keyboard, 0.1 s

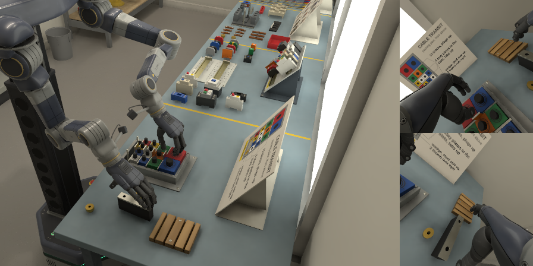R -170 863 732, -4 100 -8, 91 0 -41, 96, tips 15 -28 114, 21 122 114, 4 121 115, -12 122 112, -28 118 91. L -66 844 934, 0 100 -1, -88 1 48, 35, tips 15 -22 124, 24 -72 126, 6 -72 126, -10 -40 59, -22 -39 53. Base. Camera 960, 3 63 77, 100 -5 0

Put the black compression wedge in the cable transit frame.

R> thumb 0 1 1 index 0 -1 1 middle 0 -1 0 L> d1 r1 w22 e2
